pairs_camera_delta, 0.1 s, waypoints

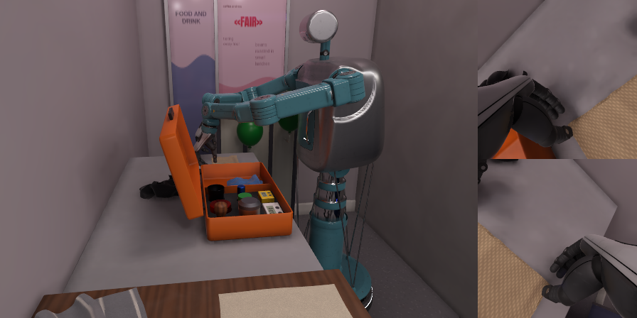R -137 -54 1692, 42 85 31, -90 44 2, 25, tips 15 27 125, 21 67 125, 4 67 125. L -120 13 1489, 41 83 37, 90 -44 -1, 24, tips 15 -27 124, 21 -67 126, 4 -67 125. Base. Camera 1340, 0 -95 -31

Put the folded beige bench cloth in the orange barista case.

R: rotation rx=-0.3 ry=+0.1 rz=-0.3 grip=+3 thumb thumb_x=+0 thumb_y=-2 thumb_z=+0 index index_x=+0 index_y=+3 index_z=+0 middle middle_x=+0 middle_y=+3 middle_z=+0 | L: position x=+0 y=+0 z=+0 rotation rx=+0.4 ry=+0.2 rz=-0.4 grip=+2 thumb thumb_x=+0 thumb_y=+2 thumb_z=+0 index index_x=+0 index_y=-2 index_z=+0 middle middle_x=+0 middle_y=-2 middle_z=+0 | base forward=+0 left=+0 turn_left=+0.0
